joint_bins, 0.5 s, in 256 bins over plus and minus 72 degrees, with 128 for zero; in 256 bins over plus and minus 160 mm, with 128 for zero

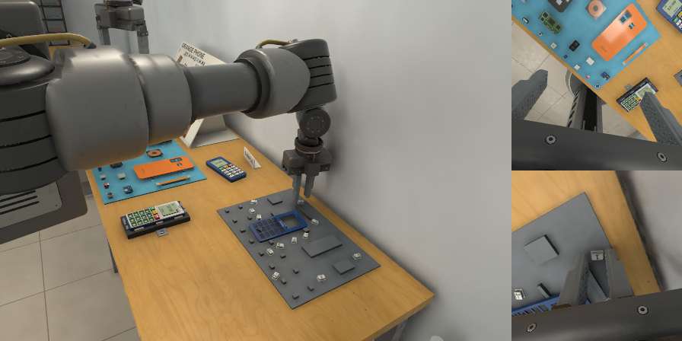R joints 90 3 -117 51 -68 17 -106, 643 -135 884, 0 0 -100, 92 -40 0, 21. L joints 142 40 -117 134 -70 35 -157, 381 264 1173, 0 0 -100, 39 -92 0, 110. Torso joints 773. Base. Camera 48 -606 1384, 58 64 -51, 76 -65 5

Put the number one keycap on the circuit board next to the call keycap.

126 127 128 126 129 127 130 49 128 128 128 128 128 128 128 255 128 128 128 128
